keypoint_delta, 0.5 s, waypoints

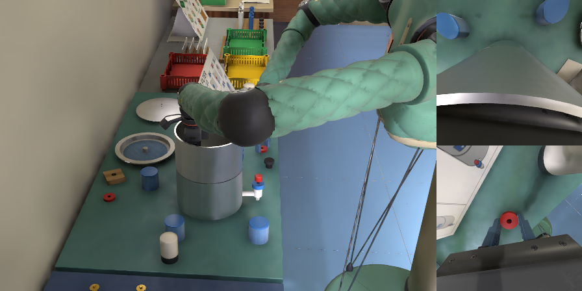R 163 1043 1717, 1 100 1, 70 -1 71, 36. L -72 903 1414, 0 100 0, -1 0 100, 47. Base. Camera 1058, 0 52 86, 100 0 0

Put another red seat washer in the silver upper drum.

R493452489508499504489500495 L500453500500500501500500501 B500500500
